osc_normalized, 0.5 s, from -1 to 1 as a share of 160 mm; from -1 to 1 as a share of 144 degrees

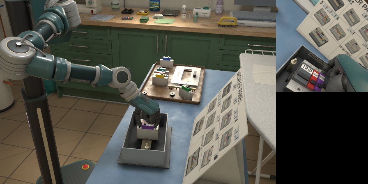R 229 -523 84, 0 1 -100, 81 -59 -1, 26, tips 15 18 124, 15 73 125, 7 45 62, -10 43 56, -22 42 50. Base. Camera -200 -1265 695, 41 78 -48, 88 -47 -1

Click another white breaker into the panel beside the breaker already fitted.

[-0.006, 0.003, -0.095, -0.001, 0.001, -0.003, 0.78, 0.000, 0.000, 0.000, 0.000, 0.000, 0.000, 0.000, 0.000, 0.000, 0.000, 0.000, 0.000, 0.000, 0.000, 0.000, 0.000, 0.000, 0.000]
